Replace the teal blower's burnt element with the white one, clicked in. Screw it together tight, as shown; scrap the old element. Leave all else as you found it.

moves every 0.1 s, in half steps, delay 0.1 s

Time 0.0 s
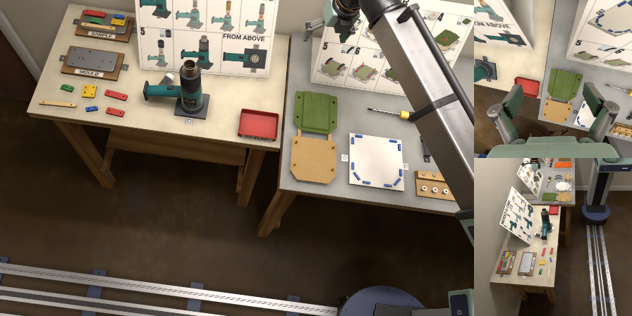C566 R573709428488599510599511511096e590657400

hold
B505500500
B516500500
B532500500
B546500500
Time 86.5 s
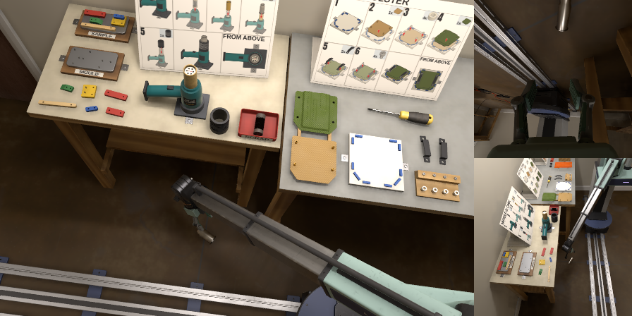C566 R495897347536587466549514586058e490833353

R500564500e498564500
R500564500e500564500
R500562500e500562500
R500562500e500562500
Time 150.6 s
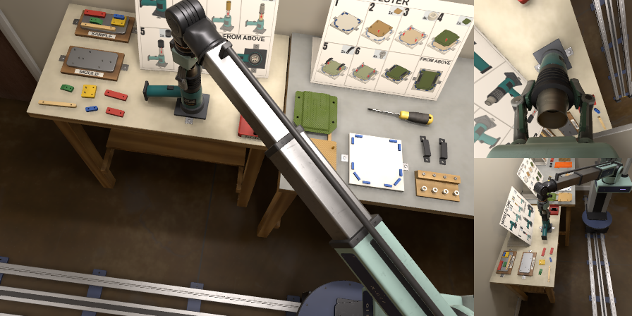C566 R483731409501600500456500410057e498680390

R500504500500336500500
R500504500500336498500
R500504500500336498500
R500504500500336500500
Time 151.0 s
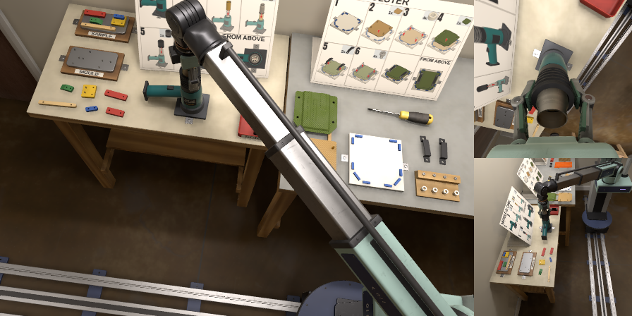C566 R483731409500600501552500415057e499680390

R500504500500336500500
R500504500500336500500
R500504500500334500500
R500504500500344500500
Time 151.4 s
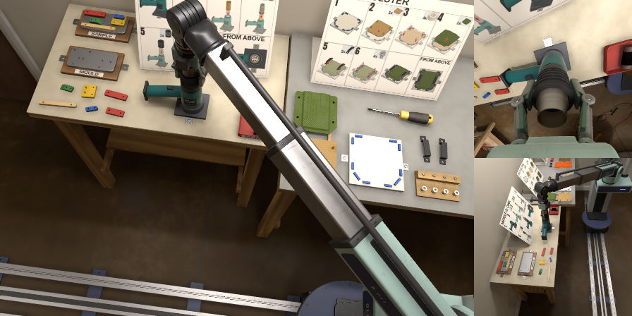C566 R483731408500600501597500476057e499680390

R500504500500384500500
hold
hold
hold
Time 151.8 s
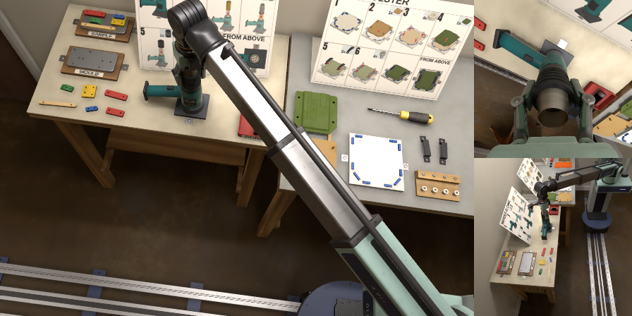C566 R483731409499600501590501544057e499680390

hold
hold
R500504500500500500512
R500504500500510500500
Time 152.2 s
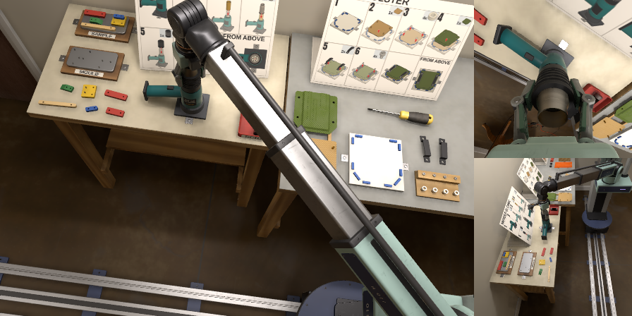C566 R483731409499600501588501548057e499680390

R500504500500552500500
R500500500500600500500
R500500500500638500500
R500500500500656500500
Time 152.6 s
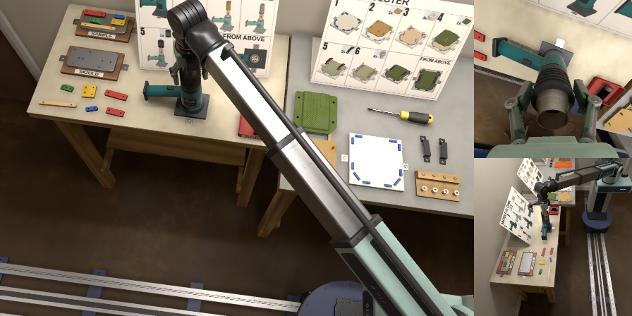C566 R483732408499600501598500519069e499680390

R500500500500662500500
R500500500500664500500
R500500500500664500500
R500500500500664500500
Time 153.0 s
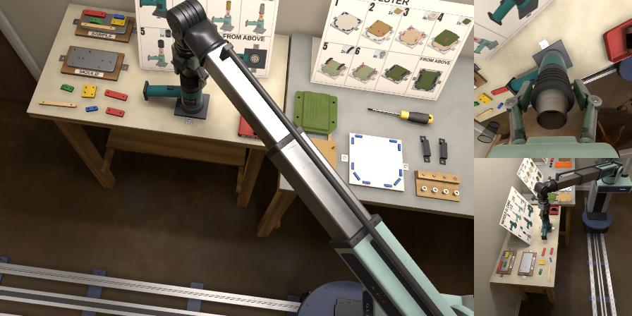C566 R483732408500600501577501436069e499680389

R500500500500664500500
R500500500500664500500
R500500500500664500500
R500500500500664500500
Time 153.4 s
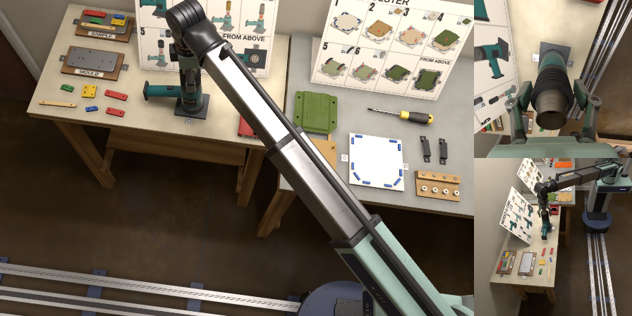C566 R483732408501600501498501400069e499680390

R500500500500664500500
R500500500500664500500
R500500500500664500500
R500500500500664500500
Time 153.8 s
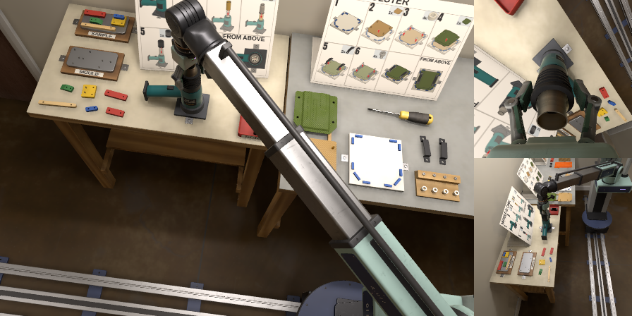C566 R483732408501600500421501439069e498680390

R500500500500664502500
R500500500500664502500
R500500500500664502500
R500500500500664500500
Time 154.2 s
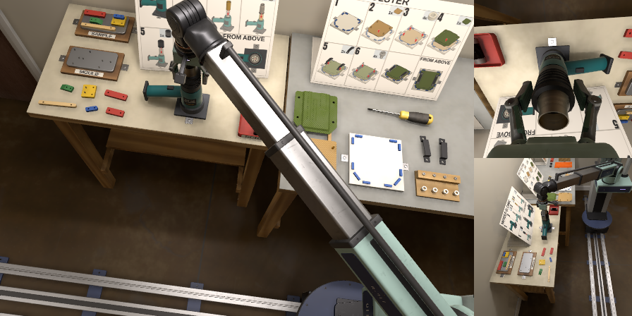C566 R483732408500600499403500524069e499680390

R500500500500664500500
R500500500500664500500
R500500500500666500500
R500500500500666500500
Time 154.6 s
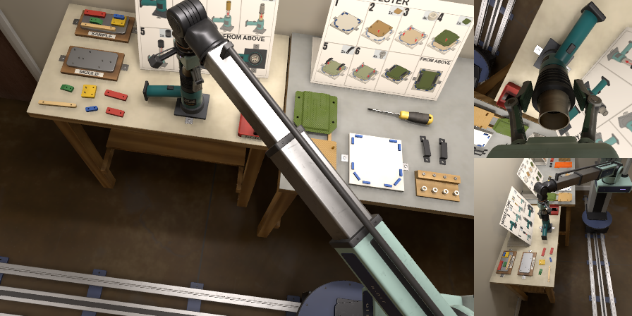C566 R483732408500600500458500591069e499680390

R500500500500664500500
R500500500500656500500
R500500500500614502500
R500500500500566500500
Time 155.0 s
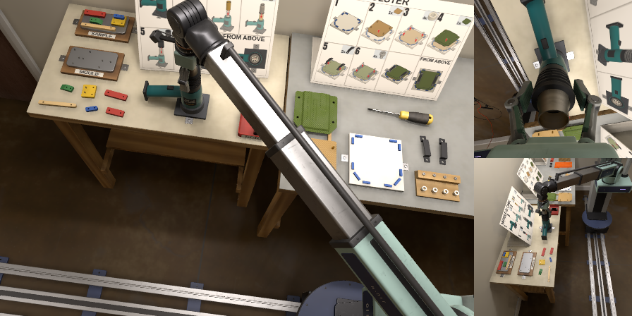C566 R483732408499600500544500590069e499680390

hold
R500500500500508500500
hold
hold
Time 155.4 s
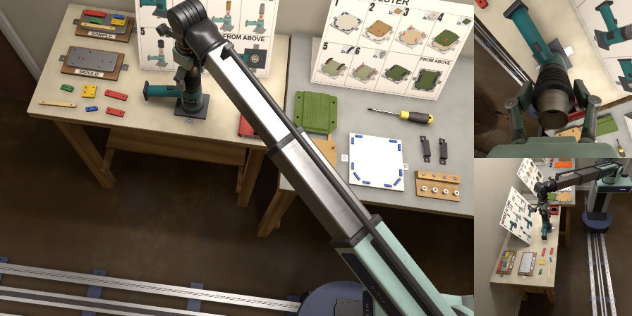C566 R483732408499600500560500580069e499680390

R500500500500498500460
R500500500500490500460
R500500500500448500460
R500500500500400500460
R500502500500362500490
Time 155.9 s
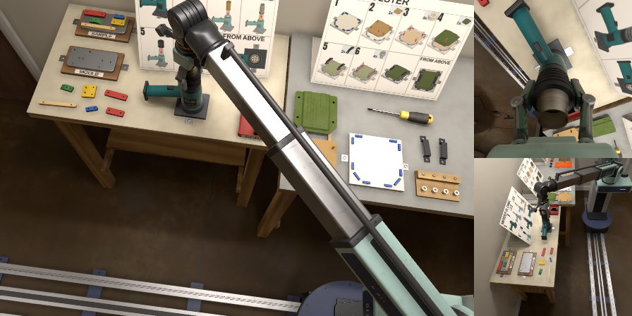C566 R483731409499600500554500584058e500680390

R500502500500344500490
R500502500500338500490
R500502500500336500500
R500502498500336500500
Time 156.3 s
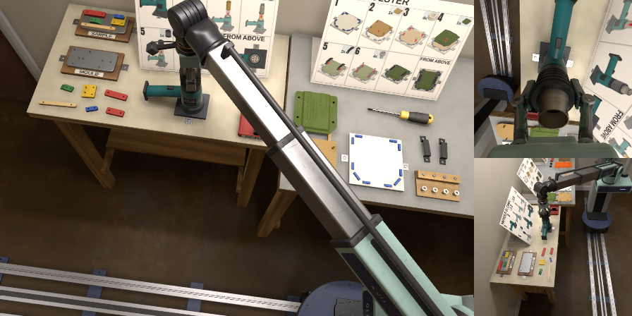C566 R483731409499600500479500598058e500680390

R500502498500336500500
R500502498500336500500
R500502498500336500500
R500502498500336500500
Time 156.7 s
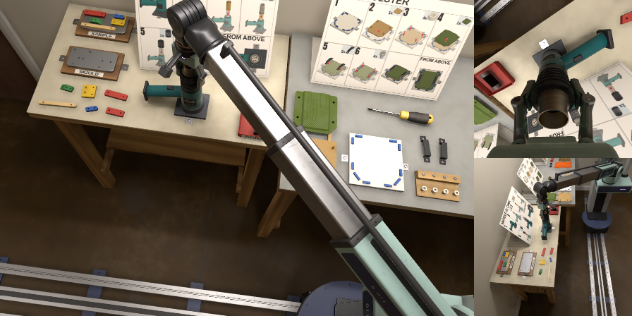C566 R483731409500600499411500545058e499680391

R500502498500336500500
R500502498500336500500
R500504498500336500500
R502504498500334500500
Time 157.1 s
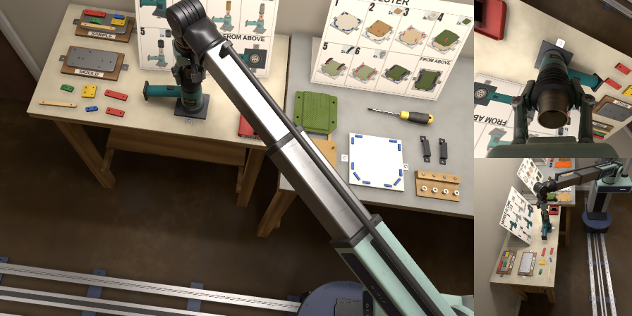C566 R483731409501600499414500448058e498680391

R502504498500334500500
R502504500500336500500
R502504500500336500500
R502504500500336500500
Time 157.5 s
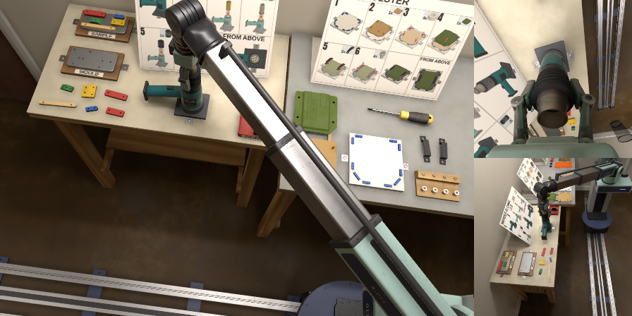C566 R483731409501600500477500403058e498680390

R500504500500336500500
R500504500500336500500
R500504500500336500500
R500504500500336500500
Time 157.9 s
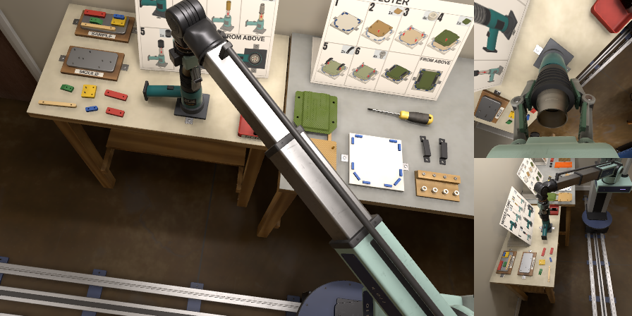C566 R483731409500600501561500421058e499680390

R500504500500334500500
R500504500500334500500
R500504500500344500500
R500504500500386500500
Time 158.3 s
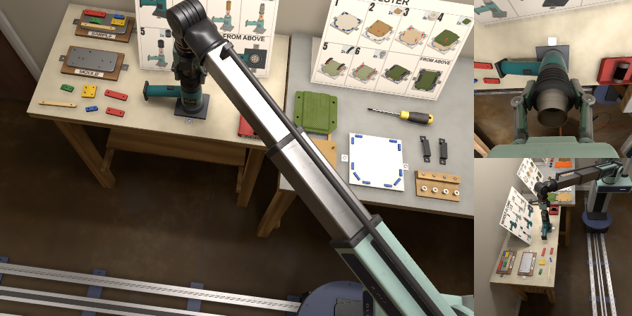C566 R483731408500600501600500499058e499680390

R500506500500434500500
hold
hold
hold
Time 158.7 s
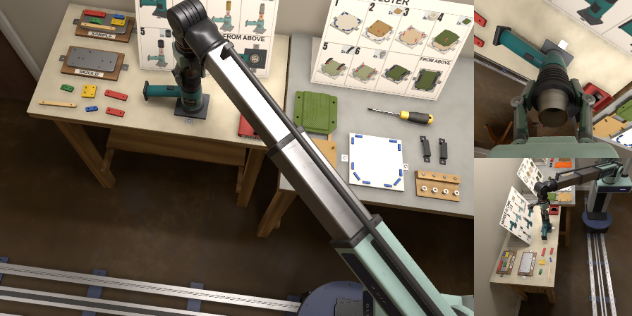C566 R483731408499600501588500547058e499680390

hold
R500506500500502500512
R500506500500510500500
R500506500500552500500
R500504500500600500500
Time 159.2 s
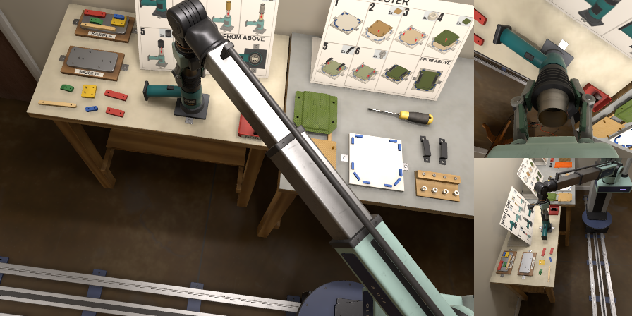C566 R483731408499600500588500547060e499680390

R500498500500638500500
R500498500500656500500
R500500500500662500500
R500500500500664500500
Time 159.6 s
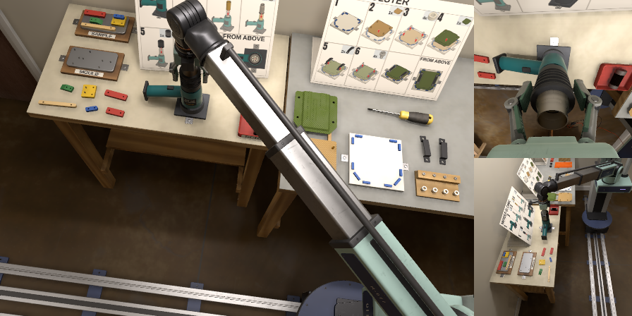C566 R483732408500600501599500487070e499680390

R500500500500664500500
R500500500500666500500
R500500500500666500500
R500500500500656500500
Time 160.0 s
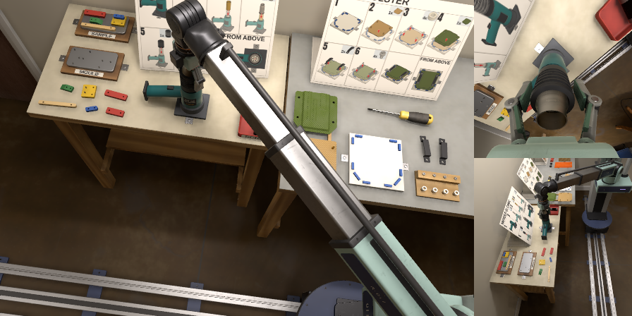C566 R483732408500600501552500414070e499680390

R500500500500614500500
R500500500500566500500
hold
hold
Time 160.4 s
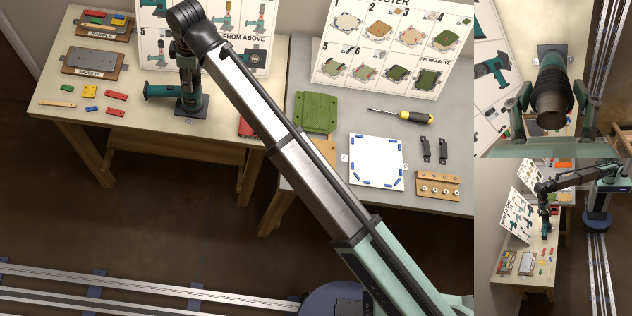C566 R483732408501600500485500401070e499680390

hold
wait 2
R500500500500498500460
R500500500500490500460
R500500500500448500460
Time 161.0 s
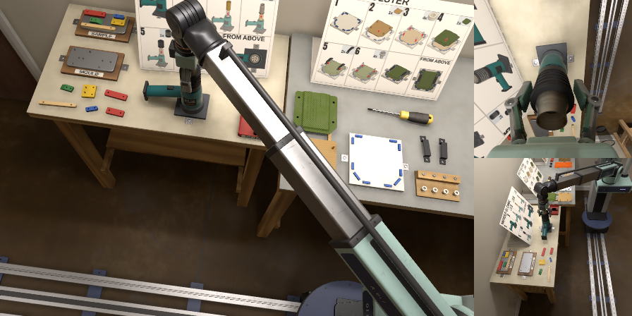C566 R483732408501600500481500402070e499680390

R500500502500400500460
R500502500500362500490
R500500500500344500490
R500498500500338498490
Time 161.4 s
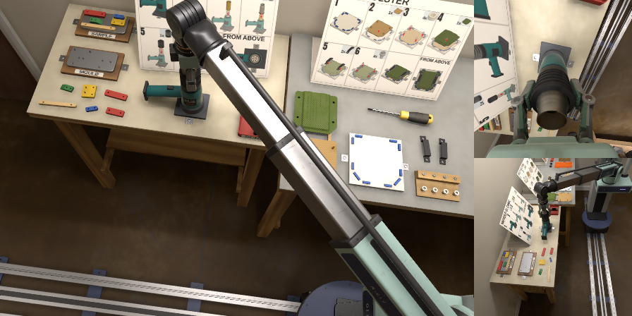C566 R483731409500600501532501405058e499680390

R500496500500336498500
R500494500500336500500
R500494498500336500500
R500496498500336500500
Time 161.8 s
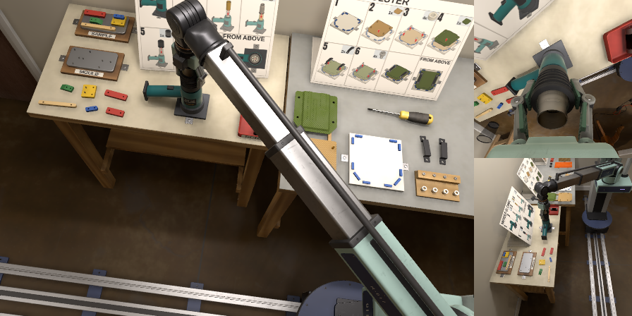C566 R483731409500600501590500456058e499680390

R500496498500344500500
R500496498500384500500
hold
hold
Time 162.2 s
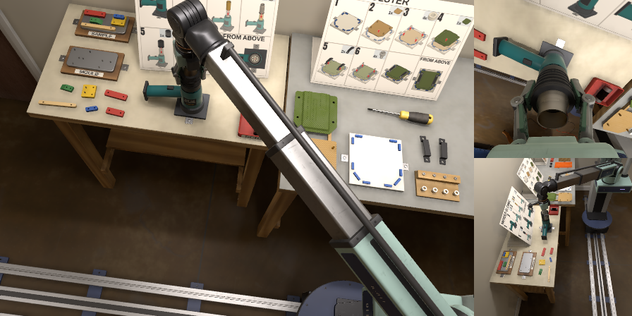C566 R483731409499600501593501537058e499680390

hold
hold
hold
R500500498
R500502498
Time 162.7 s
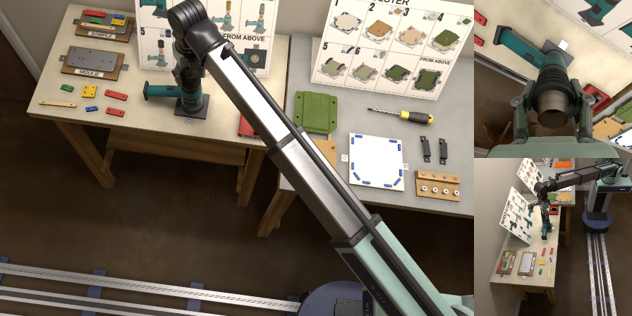C566 R483731409499600501588501547058e500680390

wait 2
R500502500500500500512
R500502500500510500500
R500502500500552500500
R502502500500600500500
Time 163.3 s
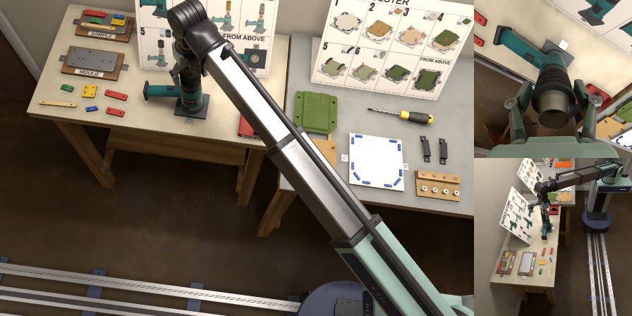C566 R483731408499600501589501545070e499680390

R500502500500638500500
R500500500500654500500
R500500500500660500500
R500500500500664500500
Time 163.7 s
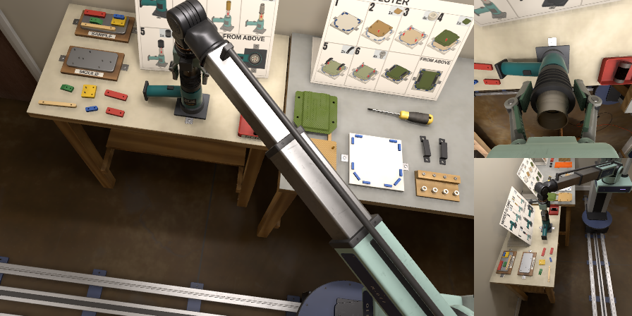C566 R483732409500600501597501476070e499680389

R500500500500664500500
R500500500500664500500
R500500500500664500500
R500500500500656500500
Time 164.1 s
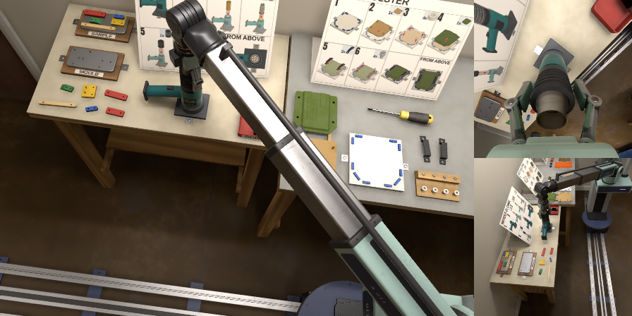C566 R483732408501600501542501409070e499680389

R500500500500616500500
hold
hold
hold
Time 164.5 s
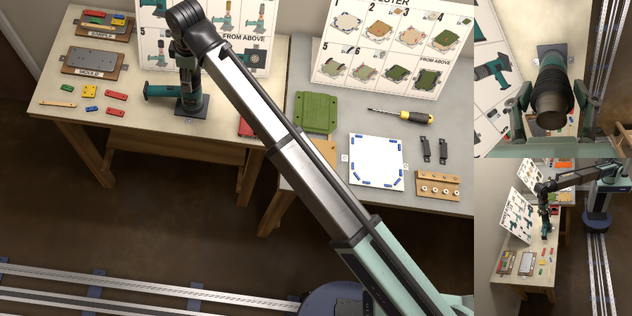C566 R483732408501600500483501401070e498680390

hold
hold
R500500500500500500460
R500500500500490500460
R500500500500448500460
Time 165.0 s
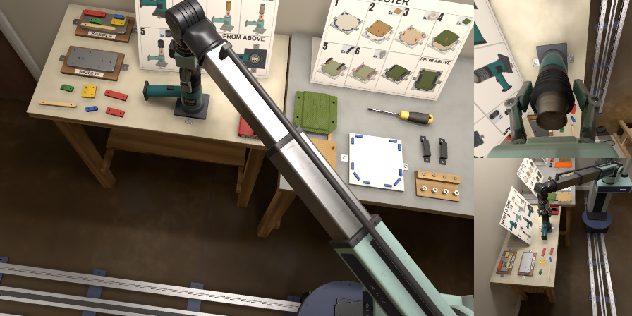C566 R483732408501600500481501402069e498680390

R500500500500400500460
R500500500498362500490
R500500500498344500490
R500498500500338500490
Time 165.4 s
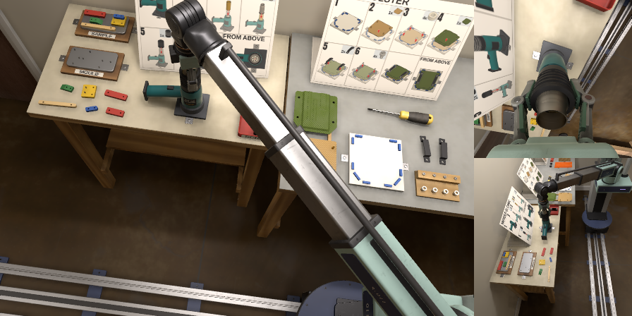C566 R483731409501600501532500405057e499680390

R500496500500336500500
R500494500500336500500
R500494500500336500500
R500498500500336500500
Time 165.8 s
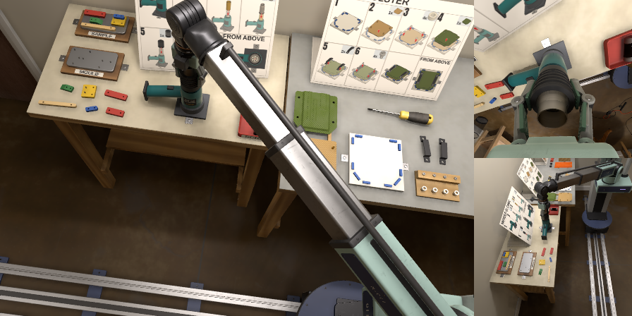C566 R483731409500600501594500466057e499680390

R500500500500344500500
R500500500500386500500
R500500500500434500500
hold
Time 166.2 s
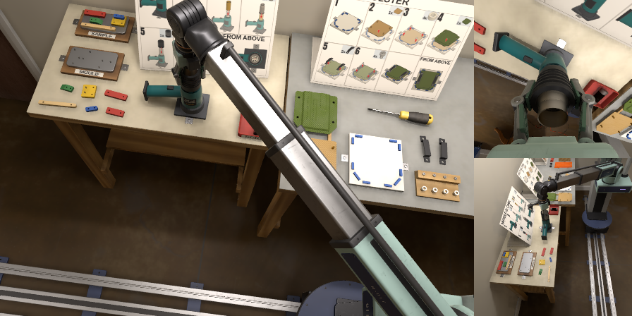C566 R483731409500600501591500542057e499679390

hold
hold
hold
R500486500
R500474500
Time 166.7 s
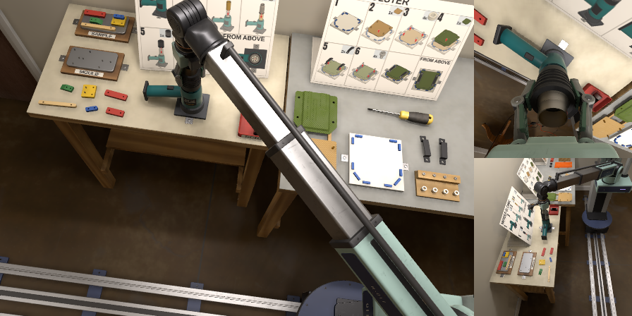C566 R483731409500600501588500548057e499680390

R500458500
R500450500
R500446500
R500444500
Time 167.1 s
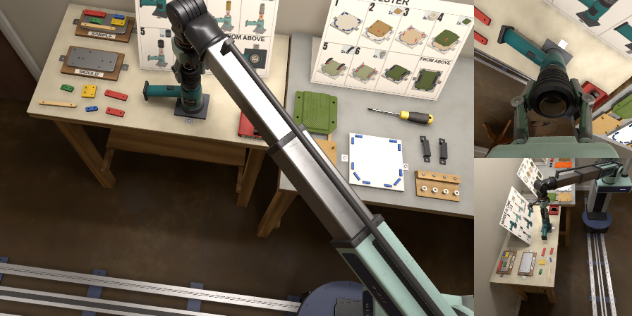C566 R483726409499600501588500548057e499675390

R500444500
R500440500
R500432500
R500424500
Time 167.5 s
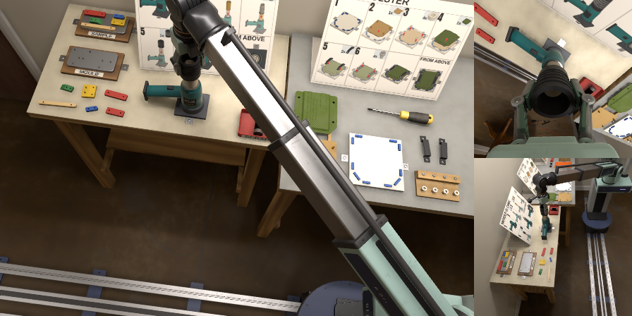C566 R483717409499600501588500548057e499667390

R500426500
R500436500
R500460500
R500478500
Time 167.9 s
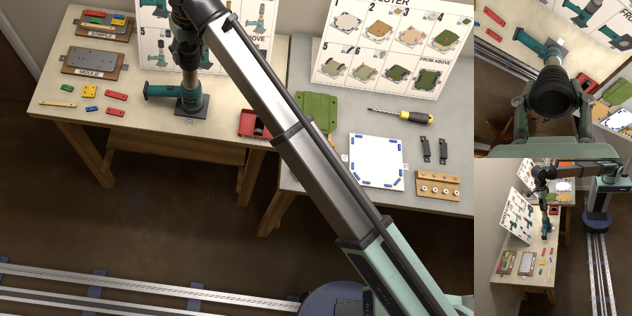C566 R483705409499600501588500548057e499657390

hold
hold
hold
R504486497
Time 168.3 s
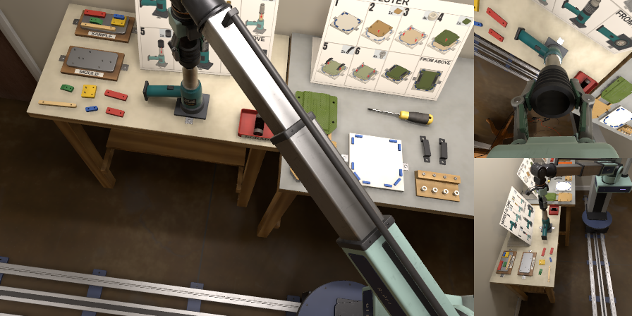C566 R483703409499600501588500548057e499654390

R509474491500504500500
R527458476500520500500
R544454457500538500500
R557470447500560500500
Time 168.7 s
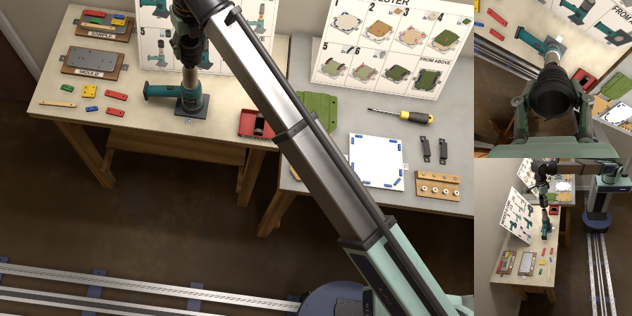C566 R485699407500600500590500543057e500651389

R560492444500576500500
R555524451500588500500
R548546458500592500500
R539562466500594500500
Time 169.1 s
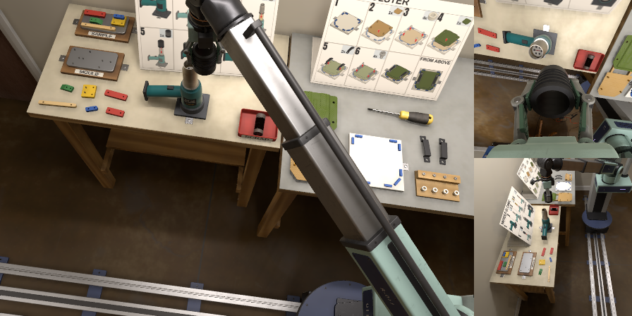C566 R494698398500600501600500503057e509649381

R534572473500594500500
R527576478500594500500
R524578482502594500500
R520578487502594500500
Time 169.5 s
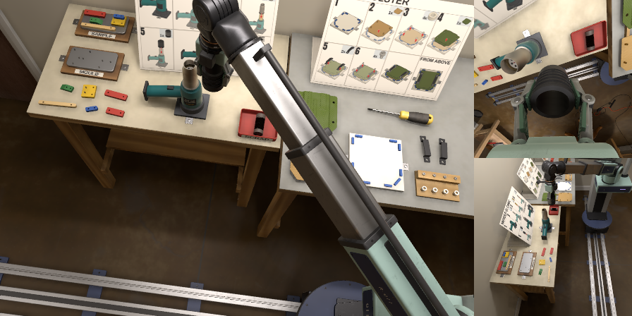C566 R500709394500600501589501454057e514659376

R517582489500594498500
R515582492500594500500
R513582492500594500500
R511582494500594500500
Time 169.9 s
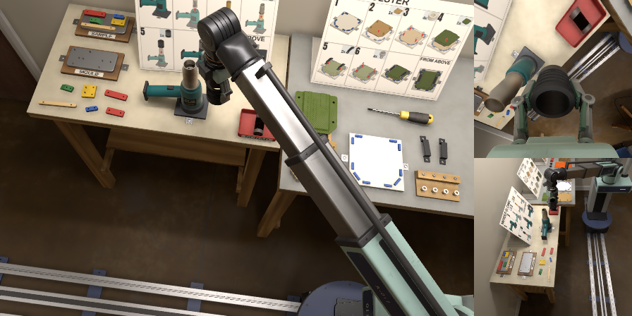C566 R502722392501600501554500416057e517671373

R509582495500594500500
R508584497500594498500
R508586497500592498500
R508596499500584500500
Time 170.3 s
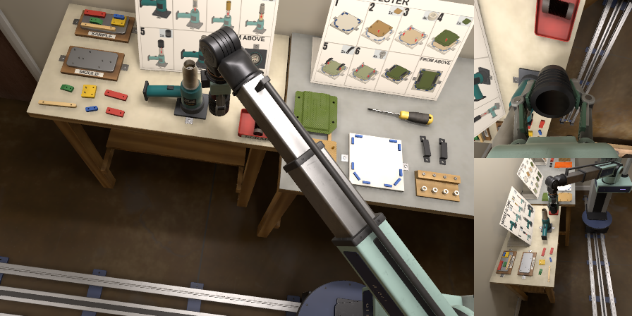C566 R504735391502600500505500400057e518683372

R506600499500572500500
R504590499502550500500
R502570500
R500542500
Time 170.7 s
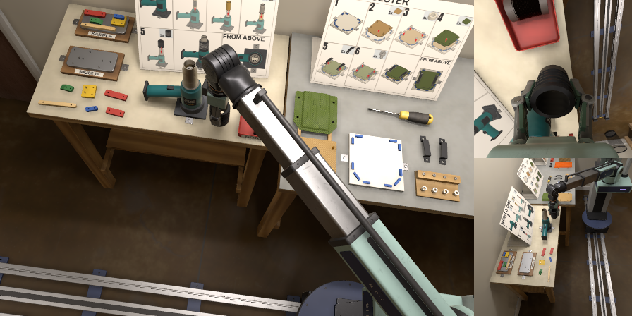C566 R505752391502600500467501406057e519698372

hold
hold
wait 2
R500510500
R502520500
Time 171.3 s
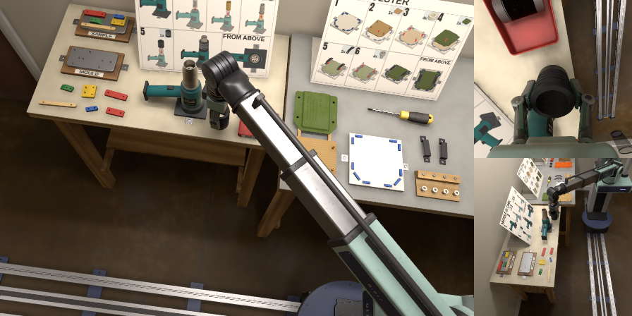C566 R505754391503600500466501406057e519701372

R502534500
R502540500
R500536500
R500526500
